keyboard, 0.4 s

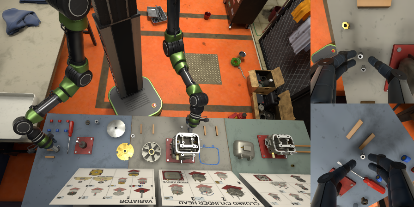R -520 1030 190, 0 100 0, -74 0 67, 25, tips 0 -22 145, 12 20 147, -12 20 147. L 255 1047 320, 0 100 0, -11 0 -99, 25, tips 0 22 145, 12 -21 146, -12 -21 146. Base. Camera 1080, 4 91 41, 100 -4 0

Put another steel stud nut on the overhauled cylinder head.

L> f9 e1
